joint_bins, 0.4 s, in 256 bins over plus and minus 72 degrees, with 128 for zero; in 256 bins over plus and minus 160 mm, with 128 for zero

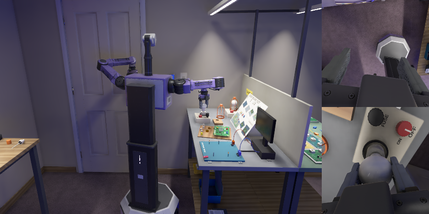R joints 111 74 57 108 65 91 -43, 464 -375 125, 0 0 -100, -74 68 0, 57. L joints 152 60 38 103 -28 -109 64, 470 350 324, 0 0 -100, 0 -100 0, 94. Torso joints 835. Base. Camera -1537 -665 731, 90 32 -29, 33 -94 -1

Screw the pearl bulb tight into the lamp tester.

125 129 131 128 127 129 210 150 128 128 128 128 128 128 128 255 128 128 128 128
